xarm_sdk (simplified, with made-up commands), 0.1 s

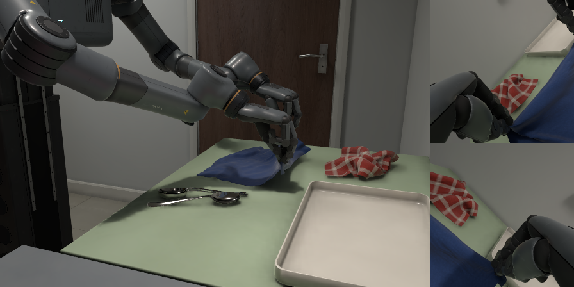R 629 6 76, 31 0 -95, 93 20 31, 0, tips 15 43 124, 24 48 124, 6 51 125, -14 43 57. L 595 235 87, 32 -1 -95, -92 25 -31, 0, tips 12 -41 124, 23 -47 124, 6 -49 124, -14 -43 56. Base. Camera 804 -838 333, -35 90 -26, 93 37 0
right.set_servo_cartesian([628.6, 6.1, 76.5, 162.0, 3.7, 101.0])
right.set_gripper_position(0)
right.move_thumb(14.6, 43.5, 124.0)
right.move_index(23.6, 48.3, 124.2)
right.move_middle(5.6, 50.7, 125.0)
right.move_ring(-13.6, 43.0, 56.6)
left.set_servo_cartesian([594.7, 234.7, 87.4, -162.0, 3.9, -104.0])
left.set_gripper_position(0)
left.move_thumb(12.4, -40.9, 123.6)
left.move_index(23.4, -46.7, 123.7)
left.move_middle(5.6, -49.2, 123.7)
left.move_ring(-13.6, -42.7, 56.3)
base.move(0.0, 0.0, 0.0)

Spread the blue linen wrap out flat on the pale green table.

right.set_servo_cartesian([630.0, 5.7, 77.3, 162.0, 3.7, 101.0])
right.move_thumb(22.5, 83.1, 101.4)
right.move_index(21.9, 29.9, 115.2)
right.move_middle(5.6, 32.0, 113.3)
right.move_ring(-13.5, 42.8, 56.3)
left.set_servo_cartesian([594.5, 234.6, 87.5, -162.0, 3.9, -104.0])
left.move_thumb(22.8, -79.4, 102.5)
left.move_index(21.9, -28.1, 114.2)
left.move_middle(5.6, -32.6, 113.1)
left.move_ring(-13.4, -42.5, 56.6)
base.move(0.2, 0.0, 0.0)
